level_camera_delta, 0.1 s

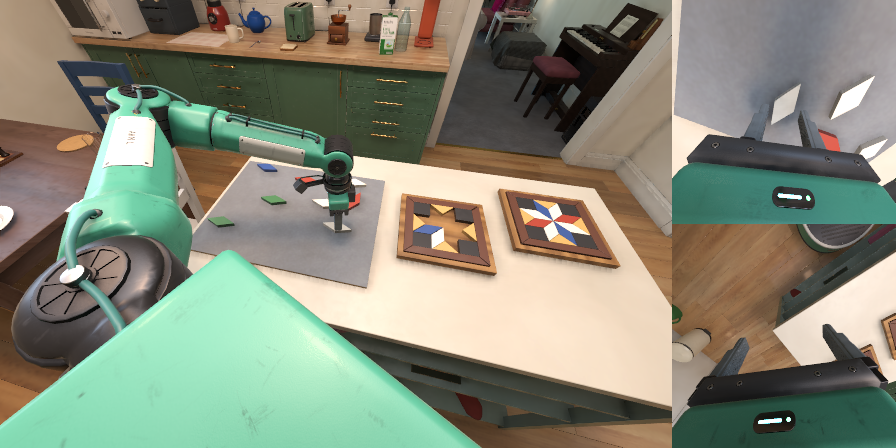R 610 271 -37, 0 100 0, -79 0 61, 110. L 3 528 471, 0 100 0, -8 0 100, 44. Base. Head 38 49. Camera 580, 0 76 65, 100 0 0

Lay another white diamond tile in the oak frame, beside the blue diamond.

R500500500 L500507500 B500500500 E500500
